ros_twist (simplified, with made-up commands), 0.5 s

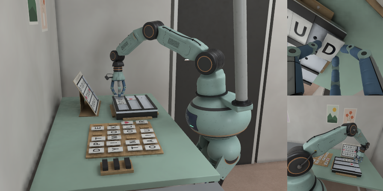R 390 -470 67, 0 13 -99, -3 -99 -13, 38, tips 0 -40 146, 16 12 147, -17 11 147. Base. Camera 612 1329 541, -20 -94 -26, -98 21 0

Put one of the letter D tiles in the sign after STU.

twist: {linear: {x: 0.000, y: 0.000, z: -0.013}, angular: {x: -0.01, y: -0.01, z: 0.01}}
gripper: {position: 0.023}
thumb: {thumb_x: 0.000, thumb_y: 0.000, thumb_z: 0.000}
index: {index_x: 0.000, index_y: 0.000, index_z: 0.000}
middle: {middle_x: 0.000, middle_y: 0.000, middle_z: 0.000}
cmd_vel: {linear: {x: 0.000, y: 0.000}, angular: {z: 0.000}}
